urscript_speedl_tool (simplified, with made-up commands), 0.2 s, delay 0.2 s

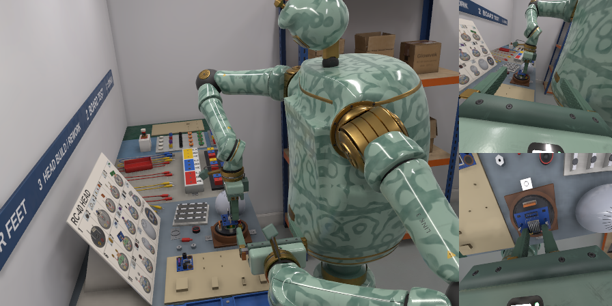R -29 641 1098, -2 100 0, -13 0 99, 26. L 47 510 790, -13 1 99, 99 0 13, 110. Base. Camera 718, -3 37 93, 100 7 0

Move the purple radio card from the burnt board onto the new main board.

right: speedl(in_tool([0.016, -0.011, -0.092, 0.00, 0.00, 0.00]), a=5)
right: rq_move(195)
left: speedl(in_tool([0.000, 0.000, 0.000, 0.00, 0.00, 0.00]), a=5)
left: rq_move(0)
set_base([0.000, 0.000, 0.00])
